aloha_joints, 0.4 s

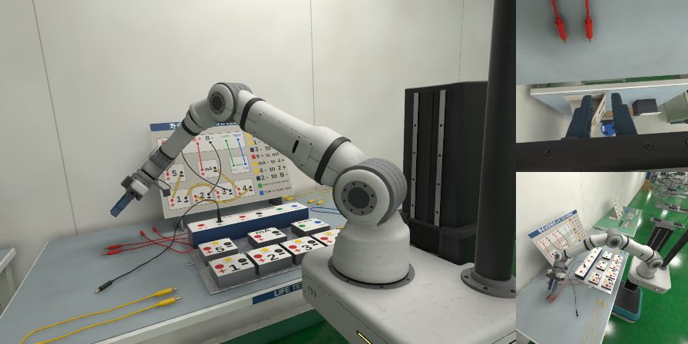R joints 62 56 65 58 53 80, 543 -601 147, 74 5 -68, -6 100 0, 23. Torso joints 512. Base. Camera 478 440 421, -38 -91 -19, -91 40 -7
[1.090, 0.976, 1.133, 1.006, 0.925, 1.396, 0.21, 0.512, 0.000, 0.000, 0.000]

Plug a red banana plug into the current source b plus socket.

[1.085, 1.107, 1.163, 1.330, 0.817, 1.140, 0.21, 0.512, 0.000, 0.000, 0.000]
